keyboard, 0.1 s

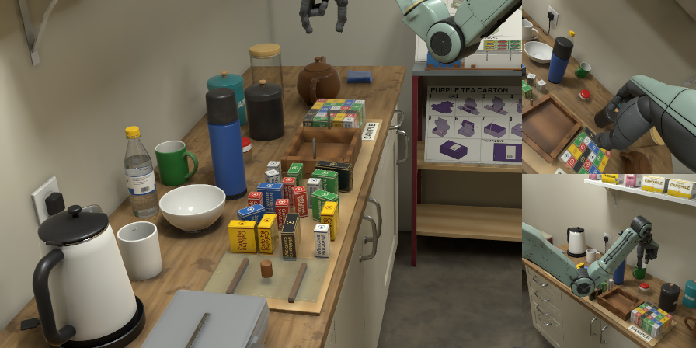R 121 440 1802, -1 100 0, -100 -1 9, 37, tips 20 16 149, 20 92 150, 8 52 89, -14 48 80. Camera 776, -4 42 91, 100 9 0

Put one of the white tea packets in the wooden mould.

> a3 f4 s21 x13 thumb 0 3 0
